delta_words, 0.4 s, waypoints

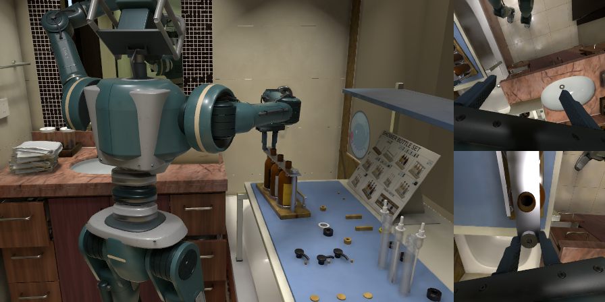R 174 420 1506, -2 100 4, -93 -1 -36, 32. L -308 48 1436, 0 100 0, -90 0 43, 110. Base. Camera 1462, 0 28 96, 100 0 0

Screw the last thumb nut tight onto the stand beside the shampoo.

R right 0 ccw 8 open 10 L right 0 B500500500
